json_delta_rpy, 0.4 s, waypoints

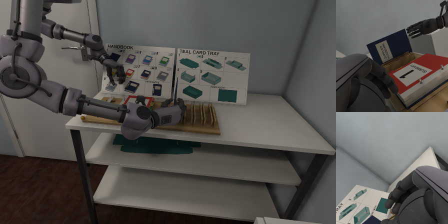R 405 -203 151, 41 91 0, 91 -41 0, 17, tips 15 31 125, 22 63 125, 5 63 125, -12 63 122, -32 64 109. L 184 163 104, 10 -43 -90, -81 49 -33, 30, tips 15 -24 125, 22 -69 126, 5 -69 125, -11 -40 66, -27 -38 60. Base. Camera 193 -885 491, 23 85 -48, 97 -24 5

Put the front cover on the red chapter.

{"right": {"position": {"x": 11.8, "y": 39.0, "z": 0.7}, "rotation": {"roll": 0.1, "pitch": 0.1, "yaw": 0.0}, "grip": 0.17, "thumb": {"thumb_x": -0.1, "thumb_y": 0.1, "thumb_z": 0.0}, "index": {"index_x": 0.2, "index_y": -0.7, "index_z": 0.2}, "middle": {"middle_x": 0.0, "middle_y": 0.5, "middle_z": 0.4}, "ring": {"ring_x": -0.2, "ring_y": 0.4, "ring_z": -0.1}, "little": {"little_x": -0.2, "little_y": 0.4, "little_z": -0.1}}, "left": {"position": {"x": -0.1, "y": 0.1, "z": 0.0}, "thumb": {"thumb_x": -0.1, "thumb_y": 0.5, "thumb_z": -0.1}, "index": {"index_x": -0.2, "index_y": -0.2, "index_z": 0.0}, "middle": {"middle_x": 0.0, "middle_y": -0.2, "middle_z": 0.1}, "ring": {"ring_x": 0.0, "ring_y": 0.0, "ring_z": 0.1}, "little": {"little_x": -0.1, "little_y": -0.2, "little_z": -0.1}}, "base": {"forward": 0.0, "left": -0.1, "turn_left": 0.0}}
